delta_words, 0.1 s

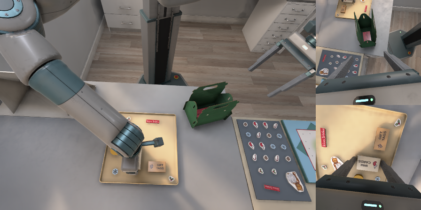R -64 625 107, 0 100 0, -2 0 -100, 99. L 418 431 362, -41 91 -11, -26 0 97, 119. Base. Camera 644, 3 87 49, 100 -4 0

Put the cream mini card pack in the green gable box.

R away 1 tipaway 0 close 18 L right 0 B500500500
